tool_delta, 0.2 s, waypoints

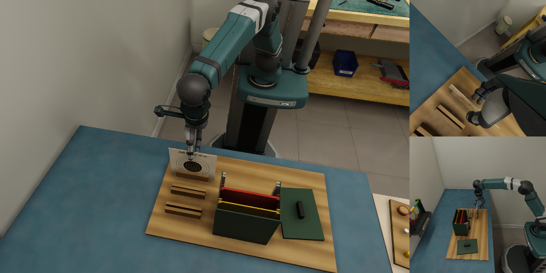R -18 618 462, -5 87 -49, 19 49 85, 26, tips 15 26 124, 24 67 125, 6 68 125. Base. Camera 757, 2 76 65, 100 -3 0

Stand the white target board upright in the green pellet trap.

R500502501500500500501t500500500i500500500m500500500 B500500500
